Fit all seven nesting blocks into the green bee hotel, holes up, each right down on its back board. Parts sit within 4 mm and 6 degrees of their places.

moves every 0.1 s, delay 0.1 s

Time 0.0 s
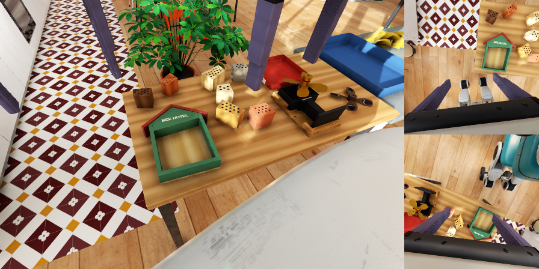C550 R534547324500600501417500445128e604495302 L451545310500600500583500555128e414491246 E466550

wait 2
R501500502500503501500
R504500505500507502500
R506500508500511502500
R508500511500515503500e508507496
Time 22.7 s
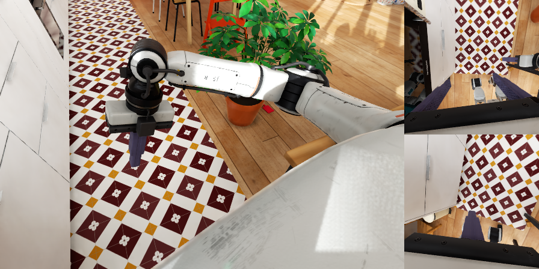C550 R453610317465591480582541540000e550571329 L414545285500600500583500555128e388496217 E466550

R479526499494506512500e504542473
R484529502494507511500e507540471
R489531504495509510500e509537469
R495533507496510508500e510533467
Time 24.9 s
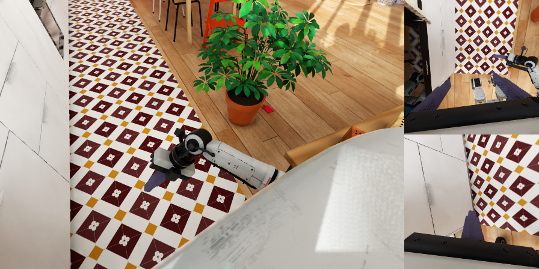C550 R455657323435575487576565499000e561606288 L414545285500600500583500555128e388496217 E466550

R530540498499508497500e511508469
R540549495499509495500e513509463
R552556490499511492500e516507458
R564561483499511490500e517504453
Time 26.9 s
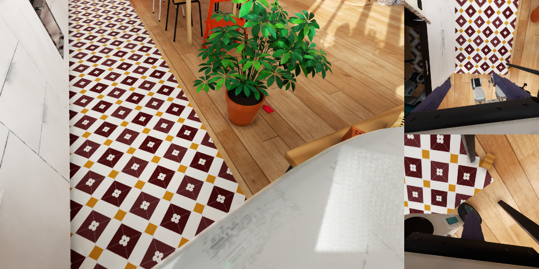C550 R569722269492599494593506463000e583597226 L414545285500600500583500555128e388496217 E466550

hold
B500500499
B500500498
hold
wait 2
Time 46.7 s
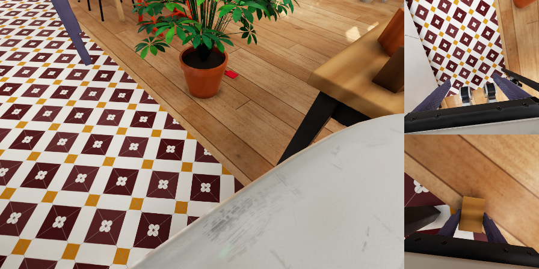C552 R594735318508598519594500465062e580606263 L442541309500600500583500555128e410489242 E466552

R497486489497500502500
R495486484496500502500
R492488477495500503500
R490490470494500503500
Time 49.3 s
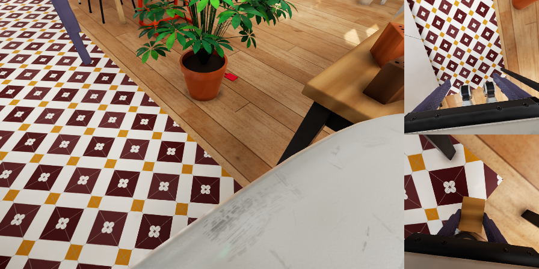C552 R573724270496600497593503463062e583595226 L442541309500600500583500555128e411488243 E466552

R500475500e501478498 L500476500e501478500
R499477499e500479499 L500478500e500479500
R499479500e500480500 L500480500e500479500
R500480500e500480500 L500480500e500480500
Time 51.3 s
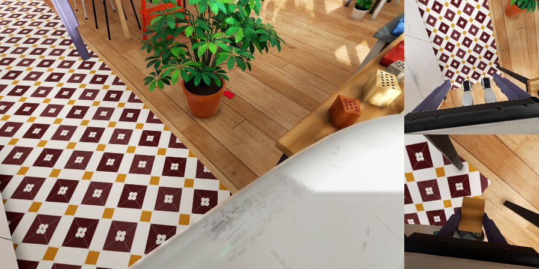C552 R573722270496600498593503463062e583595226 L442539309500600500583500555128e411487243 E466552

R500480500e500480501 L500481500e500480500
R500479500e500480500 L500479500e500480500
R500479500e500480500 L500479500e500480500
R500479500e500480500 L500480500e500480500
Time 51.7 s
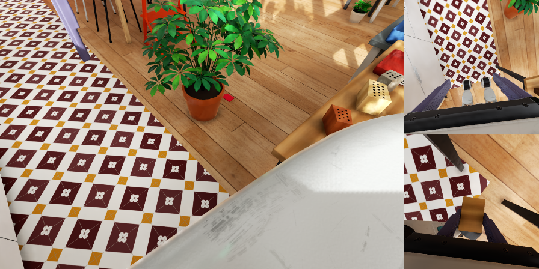C552 R573722270496600498593503463062e583595226 L442539309500600500583500555128e411487243 E466552

R500480500e500480500 L500481500e500480500
R500482500e499482502 L500483500e499481500
R500486500e498484504 L500487500e498482500
R500491500e499489503 L500491500e498487500
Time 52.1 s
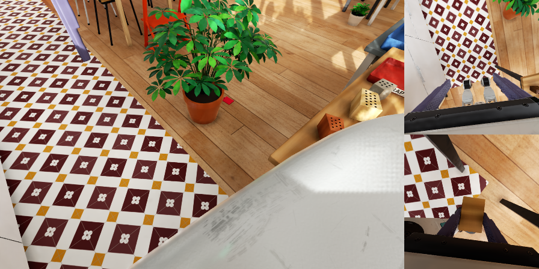C552 R573723270496600497593503463062e582595227 L442540309500600500583500555128e410488243 E466552

R500495500e500495501 L500495500e499494500
R500497500e500499500
hold
hold
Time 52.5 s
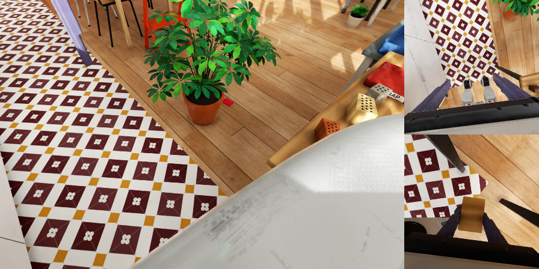C552 R573724270496600497593503463062e582597227 L442541309500600500583500555128e410489243 E466552

hold
B496500503
B485500513
B470499527
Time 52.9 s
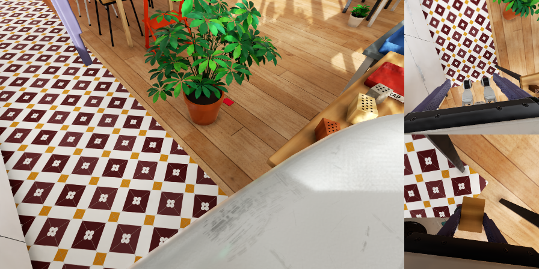C552 R573724269496600497593503463062e583597226 L442542309500600500583500555128e411489242 E466552

R500499500 L501498497 B456498540
B449498547
L500499499 B448498547
B455498541
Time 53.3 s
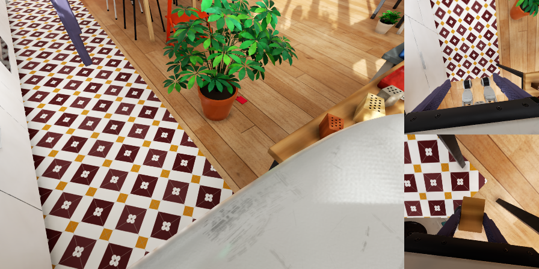C552 R573724270496600498593503463062e582597227 L442541309500600500583500555128e410489243 E466552

B467499530
B483500516
L499501502
hold
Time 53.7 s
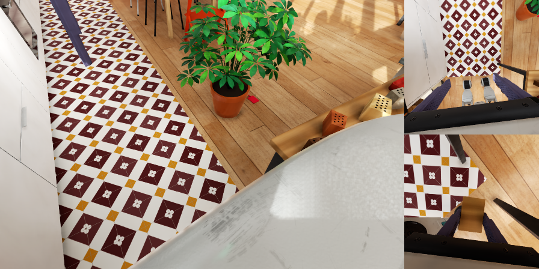C552 R572724270496600498593503463062e582597227 L442541309500600500583500555128e410489243 E466552

hold
hold
hold
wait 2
R495499503
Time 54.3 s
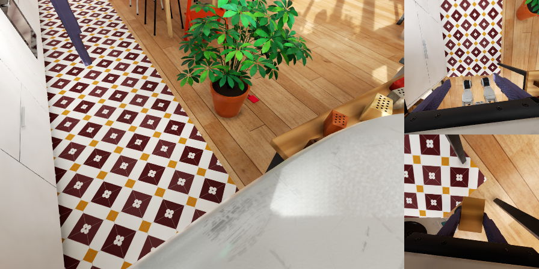C552 R573724270496600498593503463062e582597227 L442541309500600500583500555128e410489242 E466552

R485499511500500501500
R470498521501500503500e493508511
R455495531501500505500e491511516
R438491539501499507500e488515522
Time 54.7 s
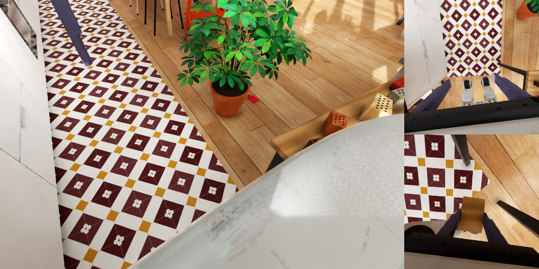C552 R562723279494600499593505464062e579600231 L442541309500600500583500555128e410489242 E466552

R423486546501498509500e485517528
R414478551502498510500e483517533
R410468555503496511500e482515539
R406459552503494512500e483513544
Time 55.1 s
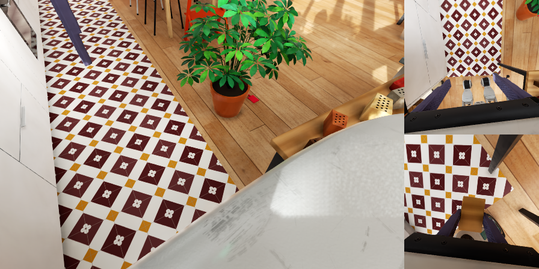C552 R526714301480598501593520468062e572607245 L442541309500600500583500555128e410489242 E466552

R405450548503493512500e483510549
R409443541502492513500e484506551
R414437533502490514500e484501552
R421434525502488514500e485497552
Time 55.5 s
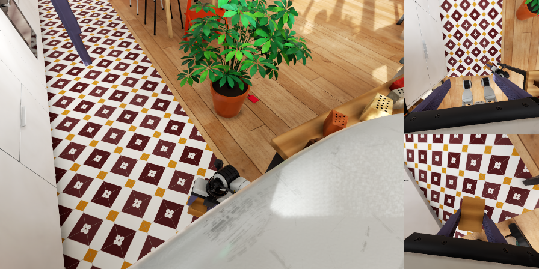C552 R486690320462593501591538481062e564610267 L442541309500600500583500555128e410489242 E466552

R430433517501488514500e486493550
R440435509500487513500e488490547
R449438503499487513500e490488543
R459442498499488512500e492487537
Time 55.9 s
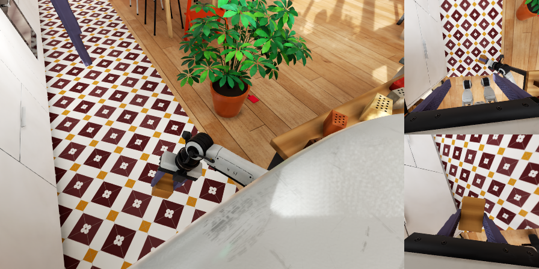C552 R459661325446584493584554499062e559606288 L442541309500600500583500555128e410489242 E466552

R469449495499489511500e494487531
R477459494498490509500e496488524
R485471495498493506500e498490518
R492481496499496504500e499494511
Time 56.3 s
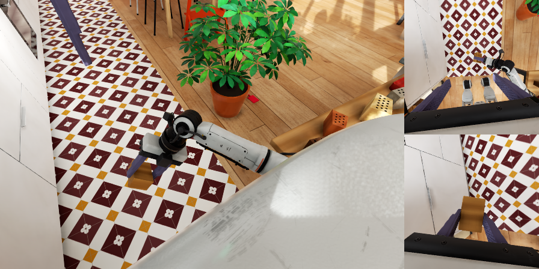C552 R448643322437576483576564509062e557601300 L442541309500600500583500555128e410489242 E466552

R497491498500498502500e501497505
R499497500500499501500
hold
R500500500
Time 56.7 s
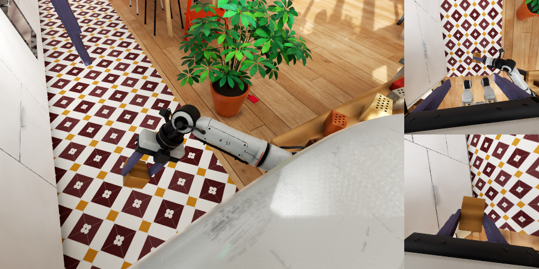C552 R447641322436575482575566511062e557600301 L442541309500600500583500555128e410489242 E466552

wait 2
R500497500500499500500
R501494502500498499500
R502491504501496498500e497492513
R503488505501494497500e497487519
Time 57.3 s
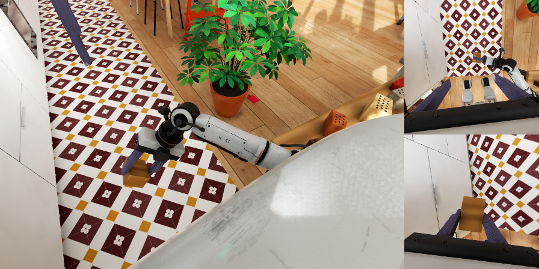C552 R447639323438576480575565513062e556598304 L442541309500600500583500555128e410489242 E466552

R506484507502492495500e496483524
R508481509502491494500e495479527
R512478511503490493500e496475529
R516475514504488493500e497470530
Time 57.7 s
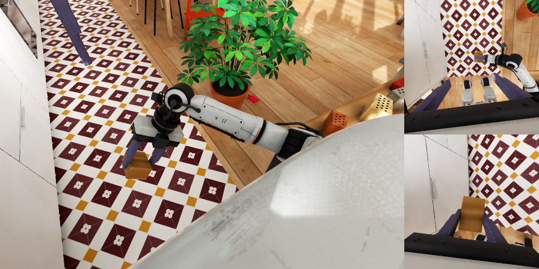C552 R451631326448582475578557526062e554589315 L442541309500600500583500555128e410489242 E466552

R521473517505488492500e499465530
R527471519506488490500e502461530
R534469522507487490500e507457528
R540467525507488489500e512454525
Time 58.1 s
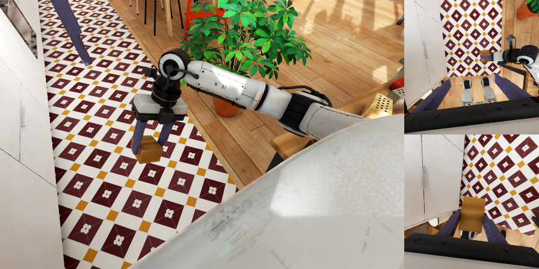C552 R463618334466591475578542546062e556572328 L442541309500600500583500555128e410489242 E466552

R545465526508490489500e518452521
R549464525509492489500e523453516
R551464523509494490500e527455510
R550465520509496491500e528458505
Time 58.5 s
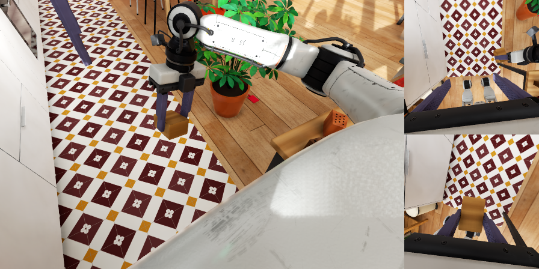C552 R484603345484597485577522560062e566552335 L442541309500600500583500555128e410489242 E466552

R548468516508497492500e529464500
R544472512507499493500e526470497
R538475508506500493500e521475496
R531479505505501494500e519480495
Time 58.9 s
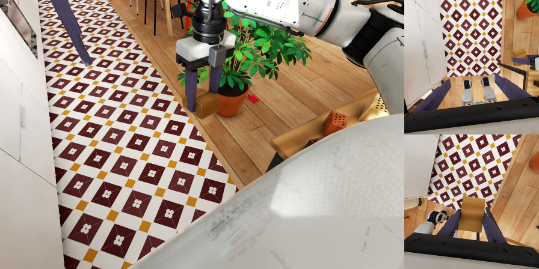C552 R503590351495600496577507563062e578538334 L442541309500600500583500555128e410489242 E466552

R525484503503501496500e516484495
R519488502502500497500e511490497
R512493501502500498500e507493496
R505497500
